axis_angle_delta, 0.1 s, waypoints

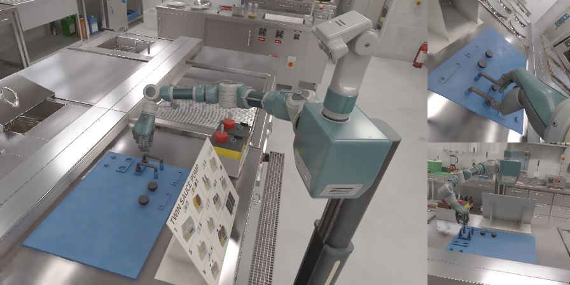R 587 -404 114, -2 1 -100, 35 94 0, 24, tips 15 27 125, 24 66 125, 6 66 126, -10 40 66, -22 39 59. Base. Camera 475 683 892, -12 -82 -57, -99 10 8

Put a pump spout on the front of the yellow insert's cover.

position: 0.0 0.0 -0.5; rotation: -0.61 -0.73 -0.30 0.3; gripper: 2.4; thumb: 0.0 0.1 -0.1; index: 0.0 -0.1 0.0; middle: 0.0 -0.1 0.0; ring: 0.0 0.0 0.0; little: 0.0 0.0 0.0
base: 0.0 0.0 0.0
